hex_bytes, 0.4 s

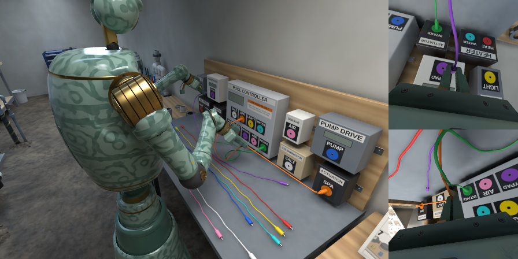R 204 526 792, 72 69 2, -3 1 100, 3. L 30 417 1252, 61 72 34, -47 -2 88, 12. Base. Camera 655, -3 48 88, 100 6 0

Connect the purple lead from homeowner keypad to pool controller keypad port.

800800800800800800FF97ED6C98FA800800800FFF800800800
